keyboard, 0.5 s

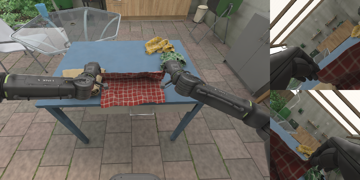R 161 410 481, -6 80 60, -9 -61 79, 0, tips 12 41 104, 19 44 106, 3 42 107, -11 39 102, -23 40 92. L -187 411 469, -2 80 60, 3 60 -80, 0, tips 10 -58 96, 17 -36 103, 4 -30 100, -11 -38 102, -23 -40 92. Base. Head 0 50. Camera 1343, 0 77 64, 100 0 0

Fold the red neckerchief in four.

R> d2 f21 s42 i2 L> d2 f21 s42 i1
